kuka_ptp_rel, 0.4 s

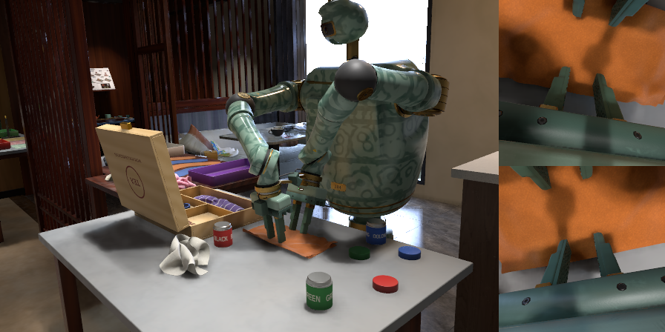R joints 98 -5 -117 68 -94 79 45, 471 49 21, -14 1 -99, 2 100 1, 32. L joints 113 4 -135 122 -143 69 -68, 388 51 21, 35 1 -94, -1 -100 -1, 32. Torso joints 289. Base. Camera 1170 835 437, -61 -77 -21, -78 63 -5

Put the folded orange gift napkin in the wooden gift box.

R: PTP_REL {A1 -0.60, A2 -0.19, A3 -0.26, A4 -0.34, A5 -0.18, A6 -0.38, A7 -0.38}
R: GRIP(29.0)
L: PTP_REL {A1 -0.47, A2 -0.14, A3 -0.19, A4 -0.70, A5 -0.07, A6 -0.28, A7 -0.15}
L: GRIP(29.0)
